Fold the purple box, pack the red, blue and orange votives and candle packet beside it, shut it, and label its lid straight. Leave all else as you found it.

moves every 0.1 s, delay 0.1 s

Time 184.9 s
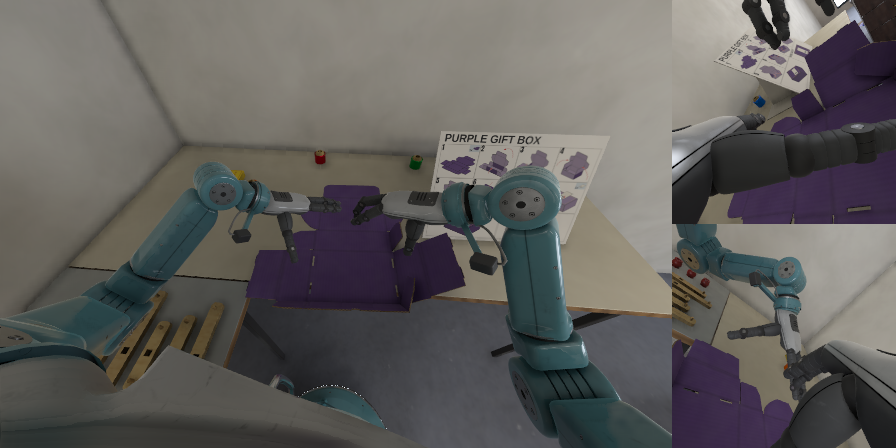C550 R523581320476596513416472546096t515487623i521605624m504606625e578591258 L480602340512599506412514455096t609498576i527355595m504347602e406589282 E517550

R491532496496500493500e514499494 L460513517495498495500t507494487
R489540496496500492500e514499494 L450516521494498494500
R489541496496500492500e505503493 L449517522494498493500
R489541495495501492500e499504495 L449517522494498493500
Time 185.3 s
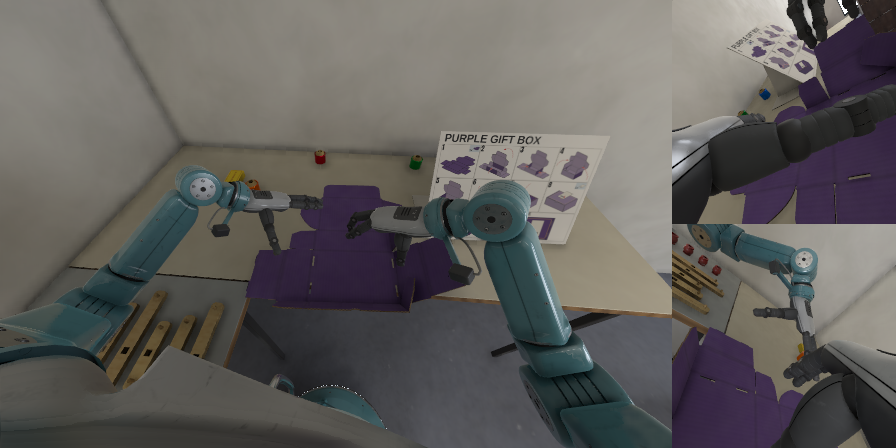C550 R520592318483598509414481547096t515487623i521605624m504606625e582590256 L467606345518598501414517452096t617492562i527355595m504347602e400587279 E517550

R488541495495501492500e501501497 L449517522495498494500
R489541495496501492500e500502498 L450517521495498494500
R490540496496500493500 L454518520495498494500
R493534497497500495500 L467519515496499496500
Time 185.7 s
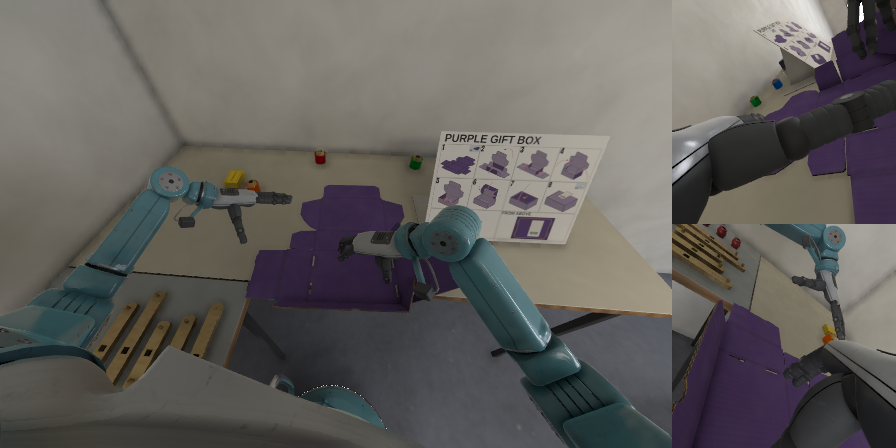C549 R516611316496600502413496549096t515487623i521605624m504606625e581592255 L443614355530595493418522448096t618491561i527355595m504347602e396583280 E517550

R496528498 L482519510
R498523499 L494519506499501500500
R499522500500500500500 L499519504
R500521500 L502519504500501501500
